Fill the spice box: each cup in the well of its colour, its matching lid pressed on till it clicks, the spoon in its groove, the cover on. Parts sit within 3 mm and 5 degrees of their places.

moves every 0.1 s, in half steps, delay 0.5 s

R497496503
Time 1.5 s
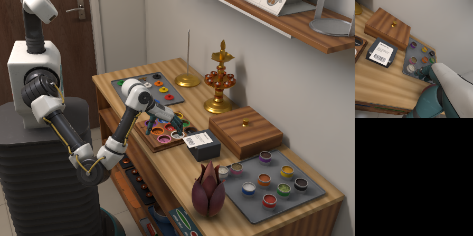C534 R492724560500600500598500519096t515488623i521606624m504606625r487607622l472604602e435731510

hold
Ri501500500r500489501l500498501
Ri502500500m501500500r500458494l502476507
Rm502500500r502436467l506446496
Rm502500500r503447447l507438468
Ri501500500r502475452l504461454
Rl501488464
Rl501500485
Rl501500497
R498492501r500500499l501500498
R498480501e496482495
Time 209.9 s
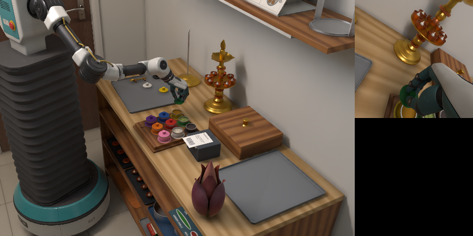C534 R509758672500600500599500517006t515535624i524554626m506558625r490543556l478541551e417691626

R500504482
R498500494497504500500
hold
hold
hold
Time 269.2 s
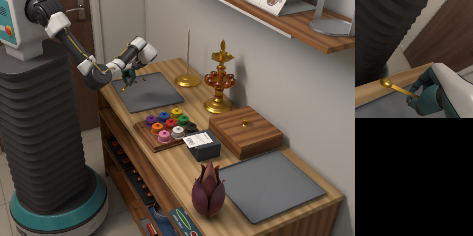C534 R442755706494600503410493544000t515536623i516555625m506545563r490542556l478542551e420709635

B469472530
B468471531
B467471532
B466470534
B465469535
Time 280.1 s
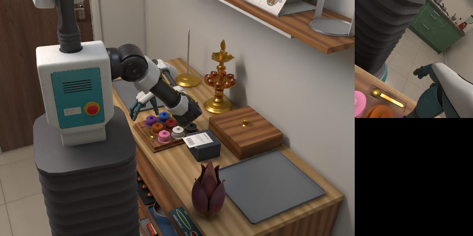C534 R469755634494600497411493456096t515492624i524602626m506603626r490540566l479539559e513709574

R514492544502542496500t500505500i500495500m500489500
R512494545502542496500t500502500i500496500m500495500
R512496545502542496500t500502500m500496500
R512496545500540497500t500503500
R515498545500540497500t500501500
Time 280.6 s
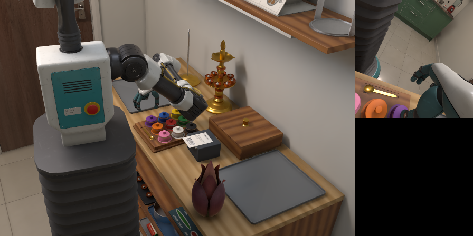C534 R472749643497600499402497480056t515511625i524580625m506584625r490540566l479539559e519704575

R515498545500540497500t500506499i500496500m500496499r500500499
R512498545502540499500t500501500i500499500m500499500r500500501
R512496545500542500500i500501500
R512496545500542500500i500502500m500502500r500500501
R515496545502540499500
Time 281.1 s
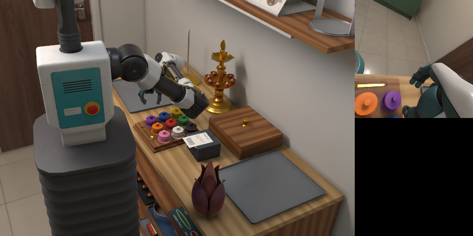C534 R476748654500600499401500515046t515516625i524576625m506577625r490540566l479539559e519703577

R515498545502540499500
R514498544502540499500
R514498544500542500500
R512496545502540499500
R514496544502538499500
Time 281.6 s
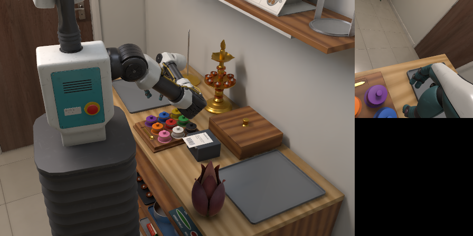C534 R480748666500600499413500549044t515517625i524576625m506576625r490540566l479539559e516705578

R511496541502536499500
R509496529502528499500
R504498520502520499500
R502498509500510500500
hold
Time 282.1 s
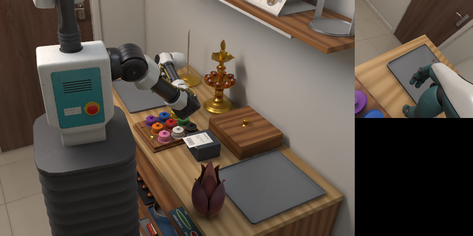C534 R483748677500600499434500575044t515517625i524576625m506577625r490540566l479539559e510708582

hold
hold
B500500496
B500500485
B500500469
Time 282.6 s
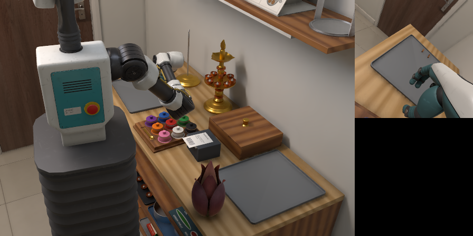C534 R485748682500600499447500585044t515517625i524576625m506577625r490540566l479539559e506709584

B501501453
B501501441
B501501432
B501501427
B501501428
B501501431
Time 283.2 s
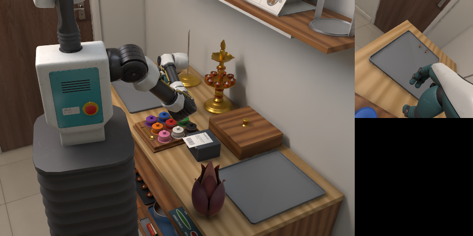C534 R497748677500600499453500588044t515517625i524576625m506577625r490540566l479539559e510709577

B500500440
B500500452
B500500468
B500501484
hold
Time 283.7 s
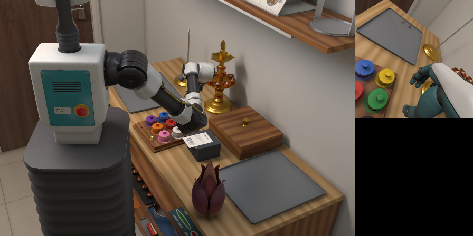C534 R530748654499600500477500597044t515517625i524576625m506577625r490540566l479539559e518709554

hold
hold
hold
R499496498
hold
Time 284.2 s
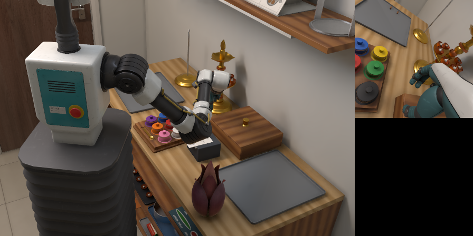C534 R542748642499600500487500599044t515517625i524576625m506577625r490540566l479539559e520709544

hold
hold
R515496495500508500500
R533496492500516500500
R559496486502526499500
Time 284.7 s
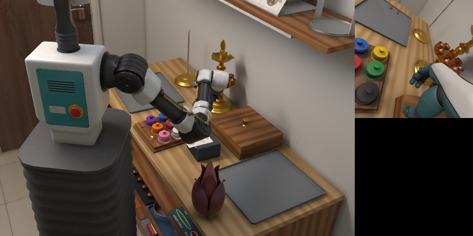C534 R542748642499600500487500599044t515517625i524576625m506577625r490540566l479539559e520709544

R572496482502534499500
R582496479500540497500
R585496479499542498500
R588496479499542498500
R586496481500542500500
R584500480502540499500
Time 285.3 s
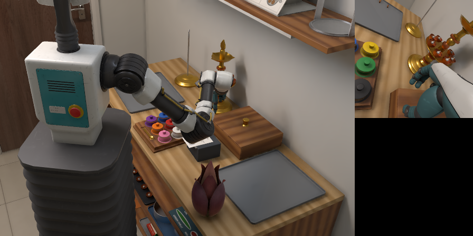C534 R552748640500600500503500600044t515517625i524576625m506577625r490540566l479539559e523707542

R576502481502538499500
R559502486500530497500
R536502490499520498500
R516502494
hold
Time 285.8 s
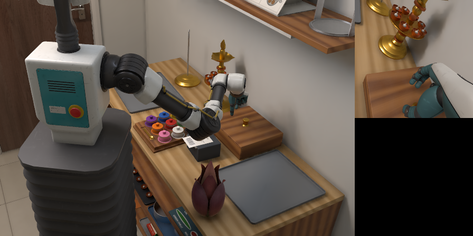C534 R574748636499600500538500593044t515517625i524576625m506577625r490540566l479539559e527702542

hold
R497496500
hold
hold
R500510497
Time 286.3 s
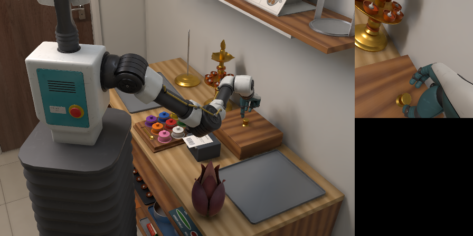C534 R583750634500600500551500586044t515517625i524576625m506577625r490540566l479539559e528702545

R503524495
R503538492
R502542493
R500538494
R497528497
R499512498
hold
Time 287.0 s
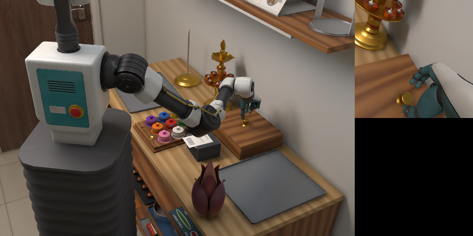C534 R584753633500600500551500586044t515517625i524576625m506577625r490540566l479539559e526703546

hold
hold
hold
hold
hold
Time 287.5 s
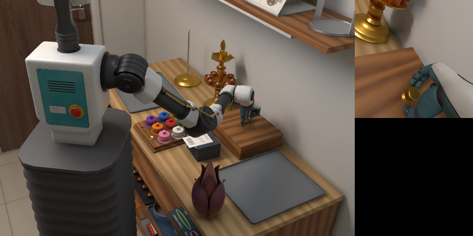C534 R585761633500600500551500586044t515517625i524576625m506577625r490540566l479539559e524704547

R496494498
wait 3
Rt500506500i500495500m500496501
hold
Rt500506500i500495500m500495500
Rt500506500i500495500m500494500
Rt500505500i500495500m500494500
Rt500505500i500495500m500495500
Rt500505500i500495500m500494500
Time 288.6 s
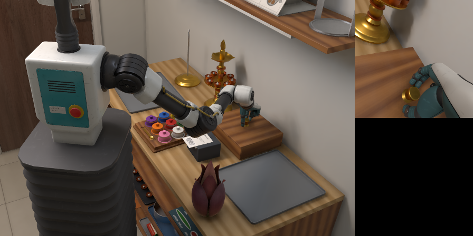C534 R584761633500600500551500586040t515519625i524574625m506575625r490540566l479539559e524704547

Rt500506500i500495500m500494500
Rt500505500i500495500m500495500
Rt500501500i500495500
Rt500506498i500498499m500497498
Rt501514496i499495498m500494497r500500497l500500499
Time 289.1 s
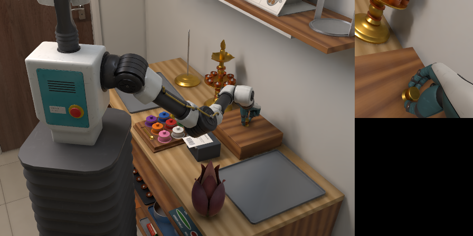C534 R584761633500600500551500586024t515527625i524566625m506567626r490540566l479539559e524704547

Rt502521493i498492497m500491496l501500497
Rt502522493i498491497m500490496r500500497
R499484498r500500497
R499466498500500497500t502520493r500500497l500500498
R499444498502500496500i498490497r500500497l500500498
R497432500502500496500m499489496r500500497l500500498
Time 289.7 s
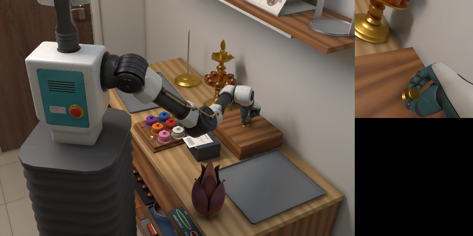C534 R584761633500600500551500586016t515531625i524562625m506562625r490540565l478539559e524704547

R497422500502500496500t501518493m499489495r500500497l500501498
R496422498
R496424498500500494500t501518494r500501498l500501498
R497428497
R485436495500494497500
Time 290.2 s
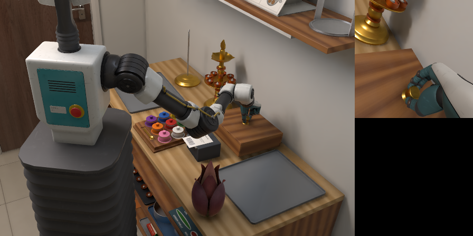C534 R585755633502600500551499586014t516533624i524563625m506563626r491540561l479540555e527703544

R462446490502484499500r499501499l500501499
R437462483500472500500
R422472480500464500500
R415482481500460500500t500518494r500501499
R412490487500458500500
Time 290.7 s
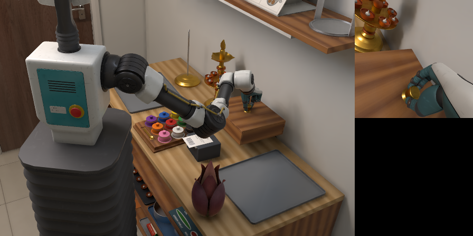C534 R585739633505600501551497586014t515533624i524562625m505562625r491541558l479541552e533697539

R411492489500458500500
R413494494500458503500
R415494497500458503500
R415494500501458502500
R416494501500458500500
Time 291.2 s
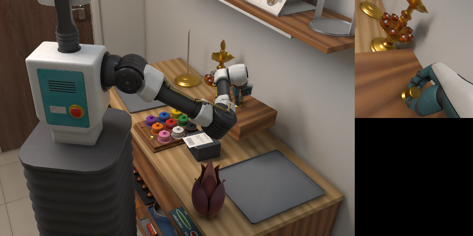C534 R569732629506600502527496596014t515533624i524562625m505562625r490542556l478542551e540687525

R416494504500458500500
R414494508500458500500
R414492511500460500500
R415492515500460500500
R417494517500458503500
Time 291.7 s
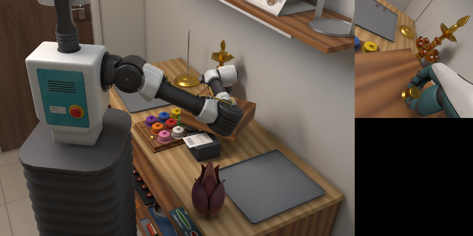C534 R548733627504600504491496600014t515533624i524562625m505562625r490542556l478542551e542683521

R416494520500458503500
R418494521500458500500
R419494525500460500500
R419494528500460500500
R420492530500460500500
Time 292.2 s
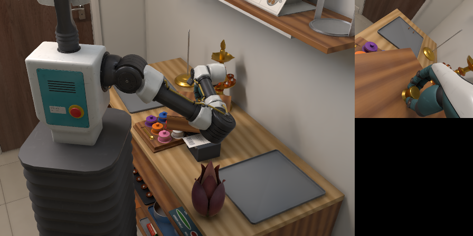C534 R527732629503600505457497590014t515533624i524562625m505562625r490542556l478542551e533697528

R421492531500460500500
R434490528500466500500
R452492521500476500500
R472492511500486500500
hold
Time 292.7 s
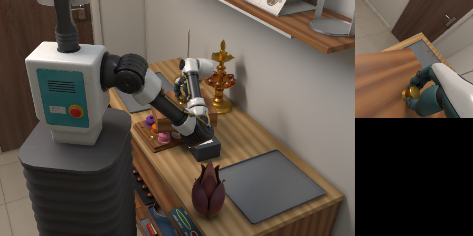C534 R508733635500600506429496570014t515533624i524562625m505562625r490542556l478542551e515713545

R496492498
Ri498489496m501490496r500501499
hold
R497496500
R500506503
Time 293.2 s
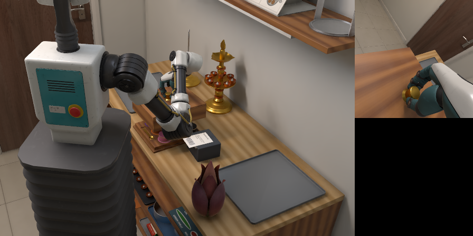C534 R495732641499600506415496552014t514533624i524562625m505562625r490542556l478542551e504716557

R501516507498502501500
R502526509500502503500
R501530507
R500532503500500503500
R500530500
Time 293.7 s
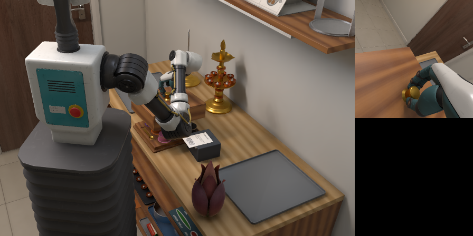C534 R495733641499600506415496552014t514533624i524562625m506562625r490543556l478542551e503716557

R499528498
R499528498
R496526498
R496520498
R497510497
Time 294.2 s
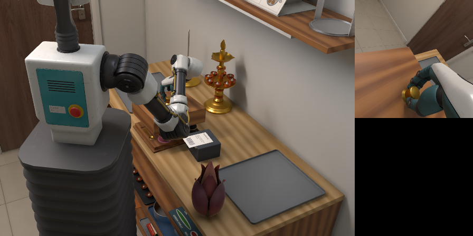C534 R496741643497600505415495553014t514533624i524562625m506562625r490543556l478542551e502717557

R499500498
Rt502518494m499490496
hold
hold
R500500503500502500500
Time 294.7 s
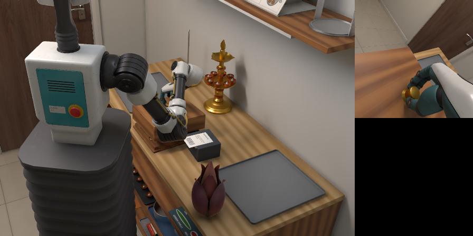C534 R496749643497600505415495553014t514533624i524562625m507562625r490543556l478542551e499719556

R502506506
R501512504500502500500
R497508497
R495506491
R495502488
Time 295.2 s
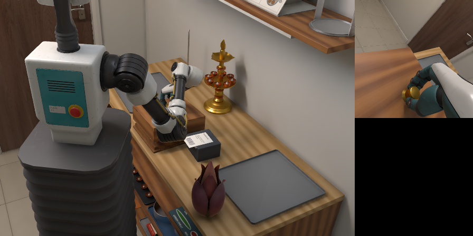C534 R496749643497600505415495553014t515533624i524562625m506562625r490543556l478542551e499719556

R495502488
R495502488
R495504491
R496506493
R496508493
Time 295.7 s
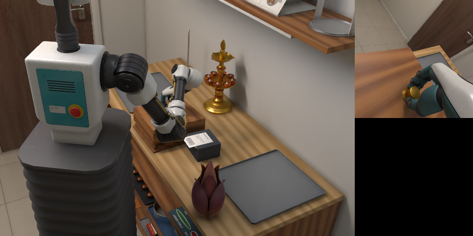C534 R496753643497600505416495554014t515533624i524562625m506562625r490543556l478542551e499719555

R496508493
R496508495
R496508495
hold
hold
